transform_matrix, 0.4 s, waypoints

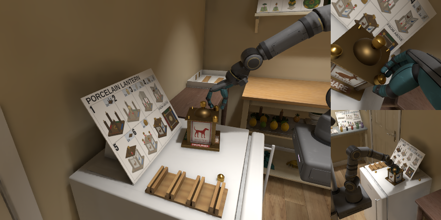R 478 46 139, -1 0 -100, 100 -4 -1, 29, tips 12 19 105, 17 60 105, 3 60 106. Base. Camera 344 825 459, 39 -83 -40, -91 -41 -3
matrix: 0.045 0.999 -0.011 0.478 0.999 -0.045 0.002 0.046 0.001 -0.011 -1.000 0.139; gripper: 0.029; thumb: 0.012 0.019 0.105; index: 0.017 0.060 0.105; middle: 0.003 0.060 0.106
base: 0.000 0.000 0.000

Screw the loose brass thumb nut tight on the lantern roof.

matrix: -0.503 0.864 -0.004 0.479 0.864 0.503 0.003 0.044 0.005 -0.002 -1.000 0.140; thumb: 0.012 0.018 0.105
